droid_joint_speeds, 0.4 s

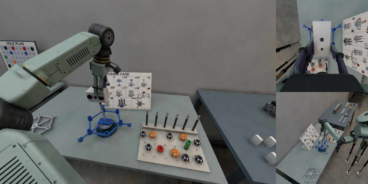R joints -52 115 68 91 75 114 69, 714 49 307, 8 19 -98, 92 -40 0, 52. Torso joints 619. Base. Camera 243 -22 581, 81 -21 -55, -25 -97 0

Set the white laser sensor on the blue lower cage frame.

[-0.03, -0.04, 0.02, 0.09, 0.03, -0.05, -0.02, 0.65, 0.000, 0.000, 0.000, 0.000]
